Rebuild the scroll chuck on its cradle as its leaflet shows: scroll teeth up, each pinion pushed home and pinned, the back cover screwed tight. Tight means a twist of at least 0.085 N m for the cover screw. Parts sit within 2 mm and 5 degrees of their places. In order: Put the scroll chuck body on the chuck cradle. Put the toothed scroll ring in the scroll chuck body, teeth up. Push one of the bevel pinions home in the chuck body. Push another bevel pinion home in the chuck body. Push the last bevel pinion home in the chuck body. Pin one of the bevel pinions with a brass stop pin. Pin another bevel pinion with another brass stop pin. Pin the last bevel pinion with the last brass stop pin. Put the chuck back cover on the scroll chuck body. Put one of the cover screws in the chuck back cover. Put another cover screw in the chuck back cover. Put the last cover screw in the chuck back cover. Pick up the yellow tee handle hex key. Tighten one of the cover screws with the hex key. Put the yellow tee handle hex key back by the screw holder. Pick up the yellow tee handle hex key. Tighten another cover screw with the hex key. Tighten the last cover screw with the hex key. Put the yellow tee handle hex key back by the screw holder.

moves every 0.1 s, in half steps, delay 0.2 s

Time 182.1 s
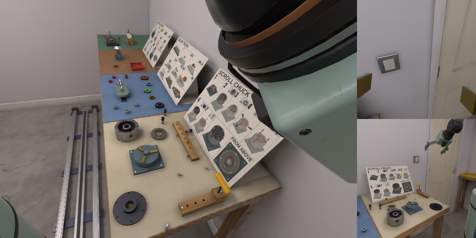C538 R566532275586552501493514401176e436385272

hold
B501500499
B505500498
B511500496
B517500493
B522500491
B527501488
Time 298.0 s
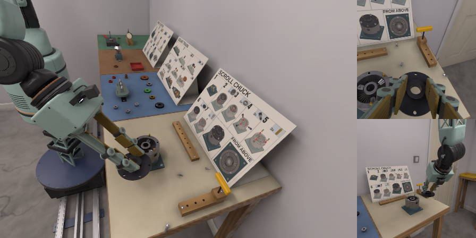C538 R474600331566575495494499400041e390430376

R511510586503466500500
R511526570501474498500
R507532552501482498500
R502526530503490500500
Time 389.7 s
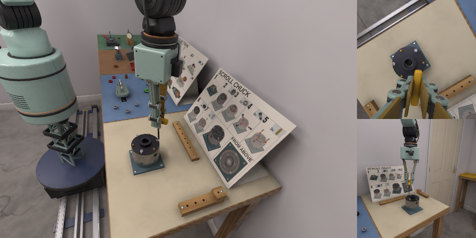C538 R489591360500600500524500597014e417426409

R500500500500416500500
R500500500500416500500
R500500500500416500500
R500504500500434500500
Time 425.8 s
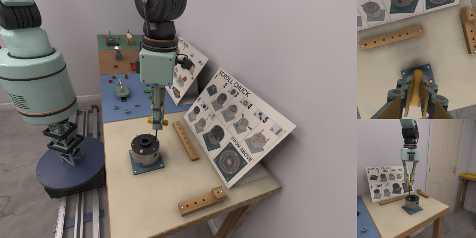C538 R490593360500600499497499400014e418427408

R500500500500552500500
R500500500501550498500
R500500500501532498500
hold
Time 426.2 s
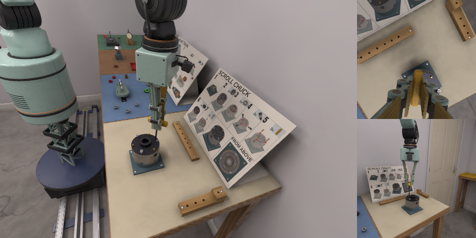C538 R490593360500600499468499405014e418427408

hold
hold
hold
R500498500500482500500
R500496500500470500500
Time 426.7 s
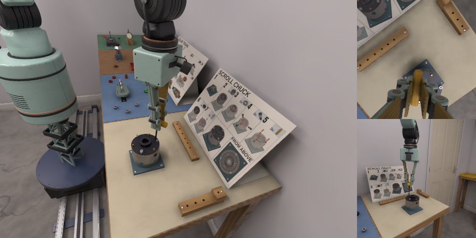C538 R490593360500600500460500408014e418427408

R500492500
R500488500500492500500
R500490500500470500500
R502496501500436500500
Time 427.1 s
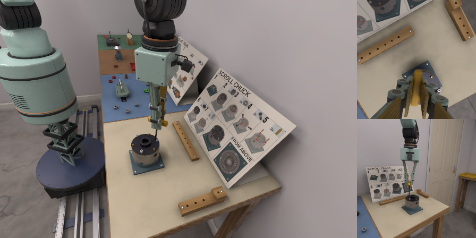C538 R490592360500600500472500404014e418427408

R502502501500418500500
R500502500500414500500
R500500500500414500500
R500500500500416500500
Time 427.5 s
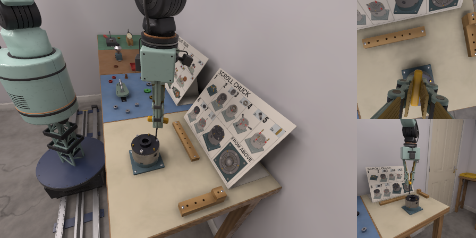C538 R490591360500600500509500400014e417426409

R500500500500416500500
R500500500500414500500
R500500500500414500500
R500500500500416500500
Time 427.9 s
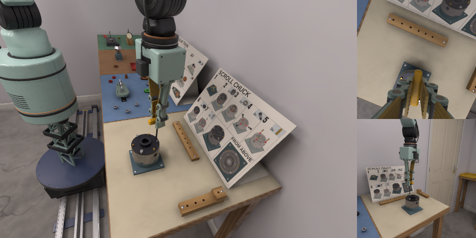C538 R490591360500600500565500424014e417426409

R500500500500416500500
R500500500500414500500
R498500499499414502500
R498500499499414502500
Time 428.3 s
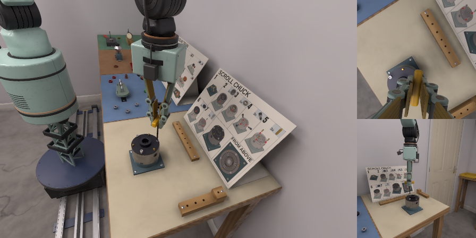C538 R490591360500600500597500476014e417426409

R500500500500414500500
R500500500500414500500
R500500500500416500500
R500498500500416500500
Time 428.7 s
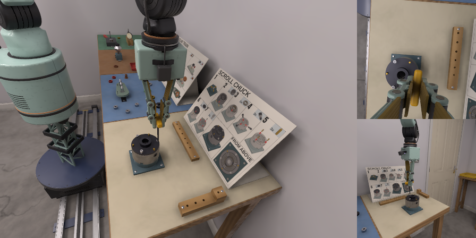C538 R490591360500600500593500537014e418426409

R500498500500414500500
R500500500500414500500
R500500500500414500500
R500500500500416500500
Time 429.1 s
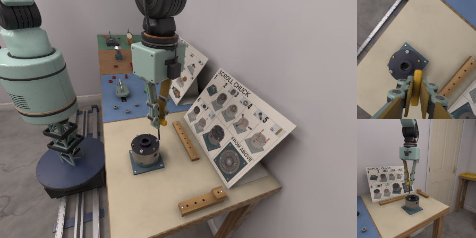C538 R490591360500600500555500584014e417426409

R500500500500414500500
R500500500500414500500
R500500500500414500500
R500500500500416500500
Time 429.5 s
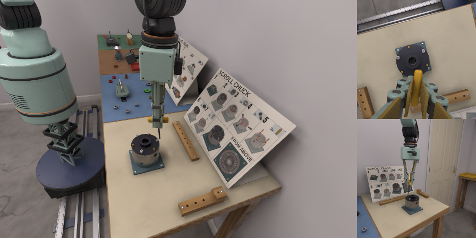C538 R490591360500600500496500600014e417426409

R500500500500416500500
R500500500500414500500
R500500500500414500500
R500500500500414500500
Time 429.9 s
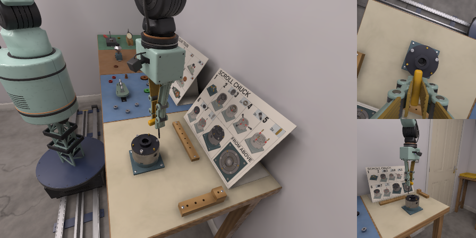C538 R490591360500600500439500579014e417426409

R500500500500416500500
R500500500500416500500
R500500500500414500500
R500502500500424500500
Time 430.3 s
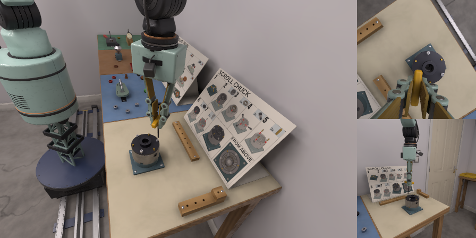C538 R490591360500600500404500528014e417426409

R500508500500456500500
R500512500
R500510500500506500500
R500502500500516500500
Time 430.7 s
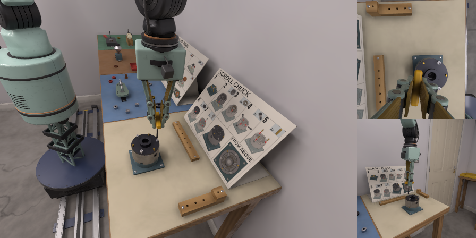C538 R490591360500600500402500479014e418427408

R500498500498534499500
R500498500500550500500
R500498500500558500500
R500500500500550500500
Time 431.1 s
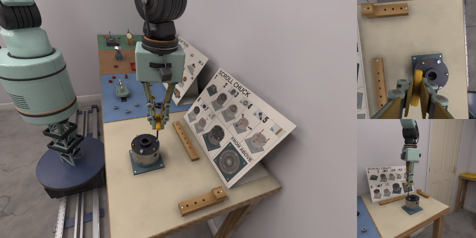C538 R490593360500600500400500491014e418427408

R500500500500528500500
hold
hold
hold
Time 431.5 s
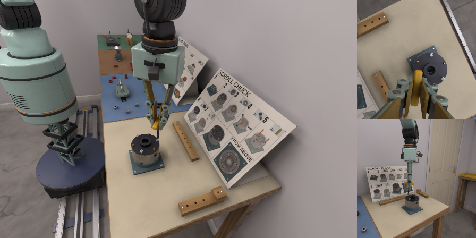C538 R490593360500600500403500524014e418427408

R500502500500522500500
R500502500500544500500
R500502500500554500500
R500500500500548500500
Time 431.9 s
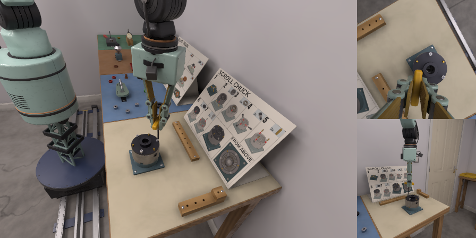C538 R490593360500600500406500533014e418427408

R500500500500530500500
hold
hold
R500498500500500500500
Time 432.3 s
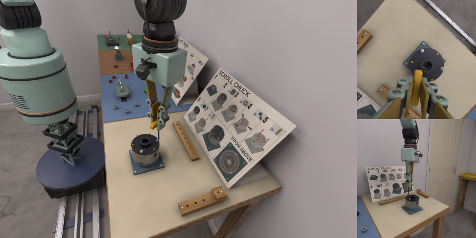C538 R490593360500600500419500558014e418427408

hold
R500500500500504500500
R500500500500522500500
R499500502500542500500
R499500502500552500500
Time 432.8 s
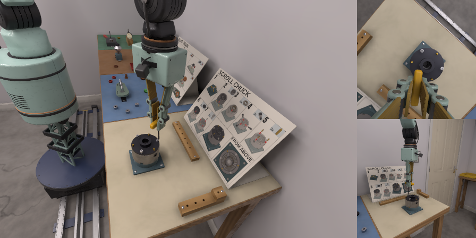C538 R490593360500600500419500559014e418427408

R500500500500548500500
R500500500500530500500
hold
R500500500
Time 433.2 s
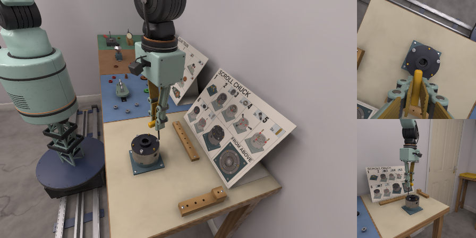C538 R490593360500600500442500582014e418427408

R500500500500500500500
R500500500500504500500
R500500500500522500500
R500500500500542500500
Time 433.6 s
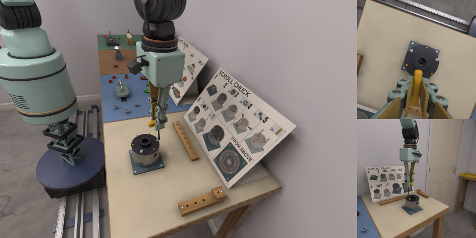C538 R490593360500600500447500585014e418427408

R500500500500552500500
R500500500500548500500
R500500500500530500500
hold
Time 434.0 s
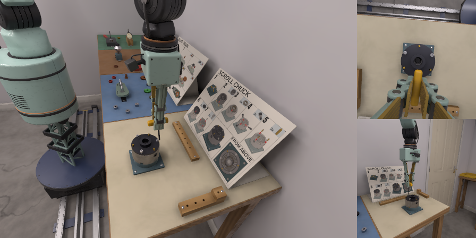C538 R490593360500600500474500596014e418427408

hold
R500500500500500500500
hold
R500500500500504500500
R500498500500522500500
R500498500500540500500
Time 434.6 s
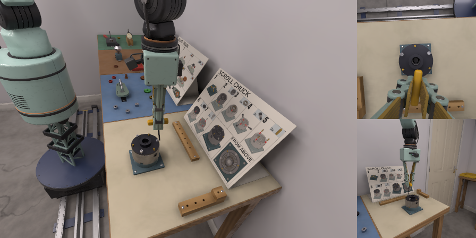C538 R490593360500600500482500598014e418427408

R500500500500550500500
R500500500500548500500
R500500500500532500500
hold
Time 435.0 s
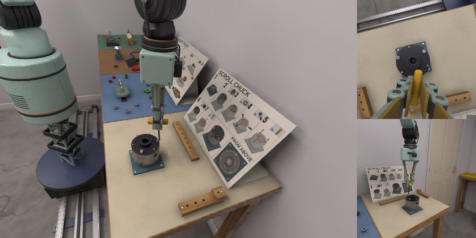C538 R490593360500600500506500600014e418427408

hold
hold
R500500500500522500500
R500500500500544500500
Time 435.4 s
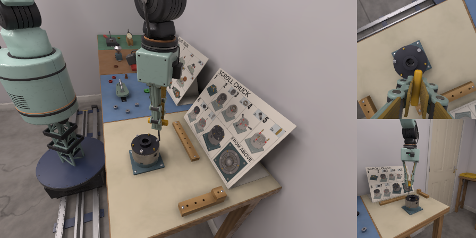C538 R490593360500600500521500598014e418427408

R500500500500552500500
R500500500500548500500
R500500500500530500500
R500500500500512500500
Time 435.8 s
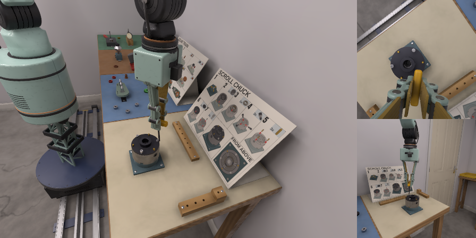C538 R490593360500600500544500590014e418427408

hold
hold
R500500500500522500500
R500500500500542500500
